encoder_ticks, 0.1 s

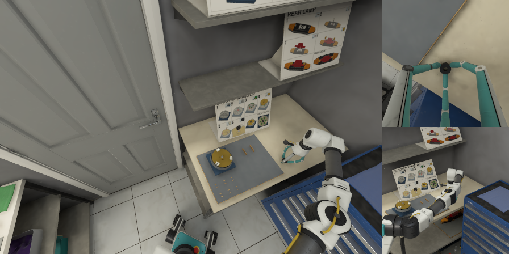R joints 102 36 -97 32 -85 89 -148, 761 -395 13, 0 0 -100, 81 -58 0, 28, tips 0 -21 199, 18 10 199, -17 10 200. Torso joints 227. Base. Camera 186 19 919, 53 23 -82, 39 -92 -1
3212,2452,948,2409,1082,3064,361,28,0,-21,199,18,10,199,-17,10,200,227,0,0,2048

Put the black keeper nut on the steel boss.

3212,2452,948,2409,1082,3064,361,11,0,-1,193,-5,-2,191,5,-3,190,227,0,0,2048
